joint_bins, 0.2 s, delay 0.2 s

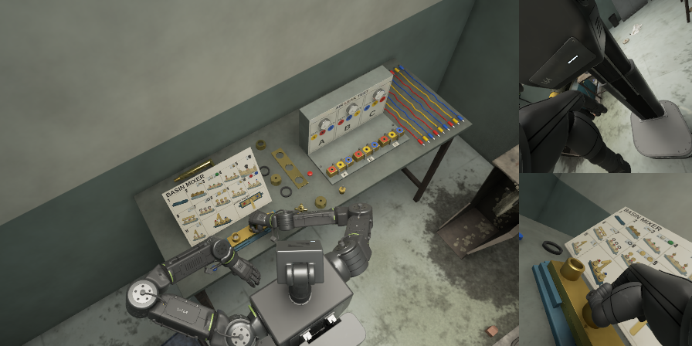R joints 37 45 -67 113 16 -36 47, 496 -56 58, 26 28 -92, 78 51 37, 0, tips 32 37 66, 15 37 103, 5 34 54, -8 32 49, -19 31 45. L joints 116 44 -118 133 136 -62 -86, 263 100 220, 1 0 -100, 89 45 1, 78, tips 12 7 104, 18 -82 106, 4 -85 105, -10 -85 102, -24 -85 87. Torso joints 789. Base. Camera -209 191 1692, 48 -22 -85, -53 -85 -8

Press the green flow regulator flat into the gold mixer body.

127 127 128 126 127 130 128 0 128 128 128 128 128 128 128 128 128 128 128 128 128 128 128 128 128 128 128 128 128 128 245 128 128 128 128 128 128 128 128 128 128 128 128 128 128 128 128 128 128 128
